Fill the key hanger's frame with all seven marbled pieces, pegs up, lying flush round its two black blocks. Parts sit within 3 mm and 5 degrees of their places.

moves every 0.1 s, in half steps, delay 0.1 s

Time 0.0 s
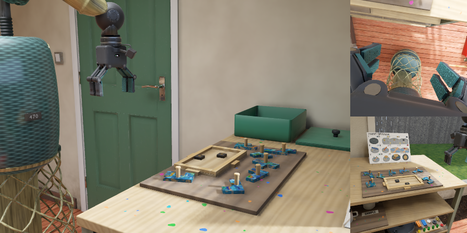C510 R453530517500600500433500426112e355414480

hold
B502500504
B506500515
B511500529
R504502500 B517501543
R504502502 B522501555
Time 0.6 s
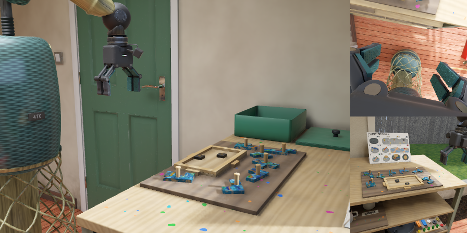C510 R459530522500600500438500422112e361414479

B525501563
R501500503 B528502569
B529502573
B529502571
B527502567
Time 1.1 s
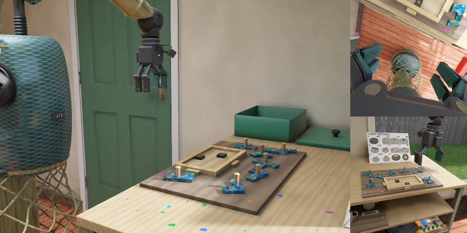C510 R484531547500600500460500409112e398414480

B525502561
B521501551
B516501538
B510501526
R496498498 B505500512
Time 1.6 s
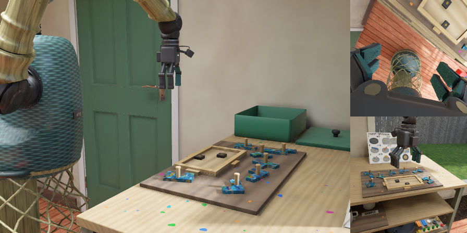C510 R498531569500600500478500402112e430414488

R497498496
hold
R500500500
hold
hold
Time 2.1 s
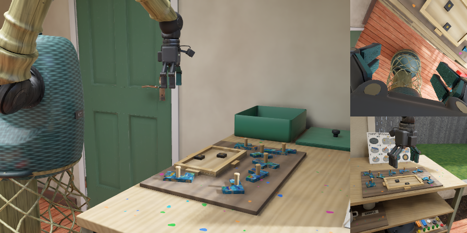C510 R499530570500600500479500402112e433414489

hold
R501504489500504500460
R502510474500510500500
R503522439500520500500
R504532406500532500500e475498459
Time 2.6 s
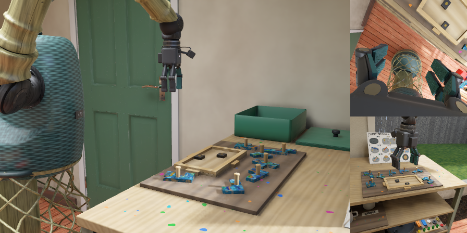C510 R499532566500600500474500403081e432414488

R504540382500540500500e473500451
R505544371500544500500e471500455
R505546371498544499500e472500457
R505546371498544499500e476502462
R506546369498546499500e481502466
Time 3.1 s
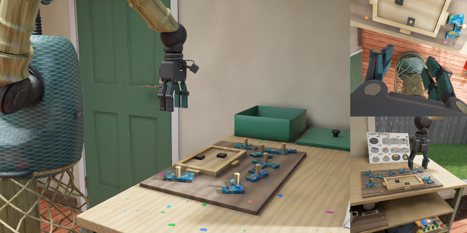C510 R500546530500600501436501423072e424414473

R507544368498546499500e484504468
R506546369497544501500e488508470
R505546371497544501500e493510472
R507546376498544499500e499512475
R507544385498540499500e504512478
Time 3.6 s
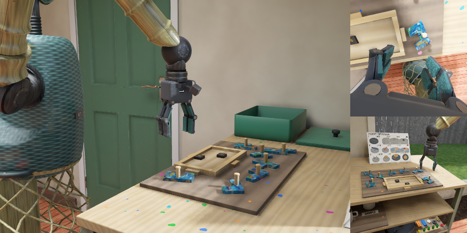C510 R502557498500600501412500453072e421417465

R505542416498528499500e513514486
R504538451498518499500e520510496
R502526479e518506504
R500512496e510502507
R500504500e504500506
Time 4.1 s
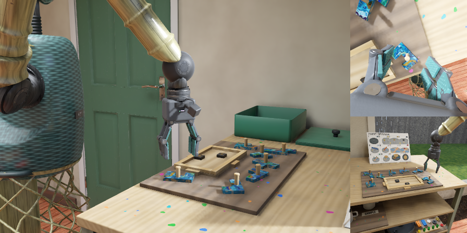C510 R503567481500600501404500471072e424420460

Re502500505
hold
hold
hold
hold
R499504506498500499460
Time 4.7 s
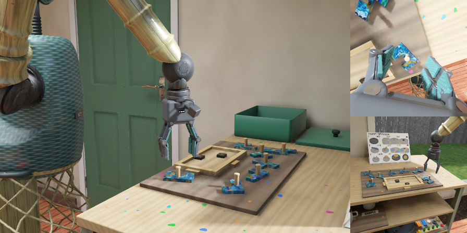C510 R503567481500600501404500471072e425420461

R497512510498500499460
R498528513497500501460e524508510
R498544513499500502466e537514511
R498552508500500500500e540516513
R498548504e538516509
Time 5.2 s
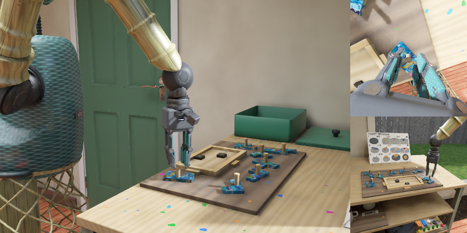C510 R502575484500600499404500471027e430422464

R499534502e527514504
R500518500
R500508500
R499502502500500500473
hold
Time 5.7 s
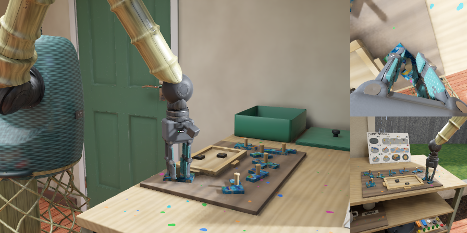C510 R502581484500600499404500471027e436425465

hold
hold
R500498500
R500492500
R499482502
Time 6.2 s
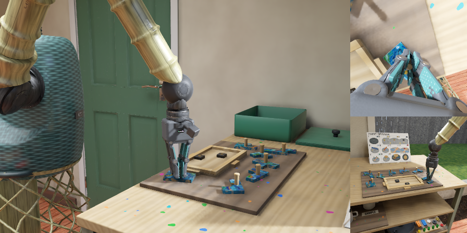C510 R502581484500600499404500471008e436425465

R499462502
R502444505500502500500
R512442521500510500500e471478510
R526452542500518500500e494482530
R546472569500528500500e527488562
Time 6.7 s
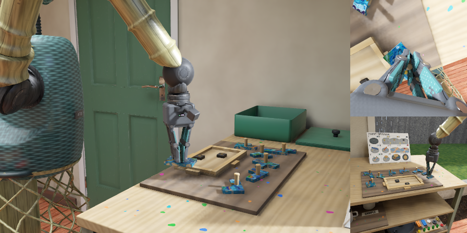C510 R505568489500600499403500478008e429419468

R556490590500536500500e550496584
R551500583500534500500e548502579
R537500560501526498500
R518504531503514499500
R506508510
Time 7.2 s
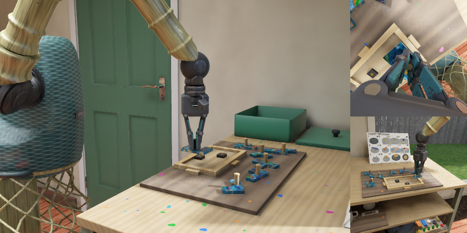C510 R516567506500600499400500503008e439419485

R502506501501502498500
hold
hold
R500498500
hold
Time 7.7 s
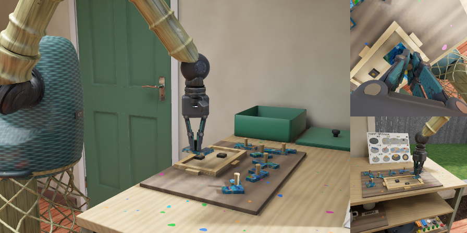C510 R516568507501600499400501504008e440419487

hold
R500502500500494500500
R500508500501490503500
R500522500501492503500
R500534500500494500500
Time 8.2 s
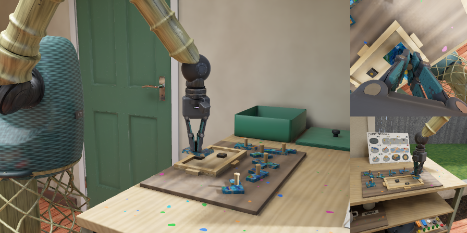C510 R516569506499600500400499500008e441420485

R498534499
R500526500
R500520500e515512496
R500514500
R498510499
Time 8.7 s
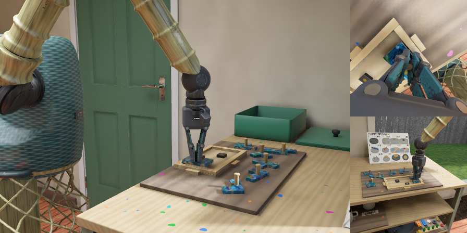C510 R516577506500600500400500498008e446424485

R496506500
R496506500
R498506499
R498506499
R500504500
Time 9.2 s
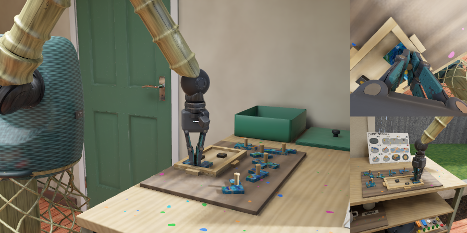C510 R516579506500600500400500498008e447425486

hold
hold
R500502500500500500510
R500502500500500500509
hold
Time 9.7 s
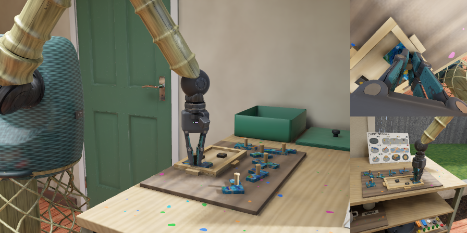C510 R516580506500600499400500498017e448425486

hold
R499494502
R499486502
R500472500
R500456500
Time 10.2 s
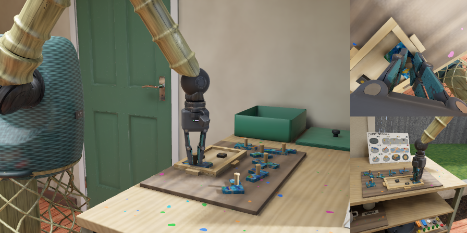C510 R516578506500600499400500498017e447424486

R503452495
R511466483500498500500
R529482459500496500540e495510460
R550494429502496501540e509528440
R564500406502494501540e515538432
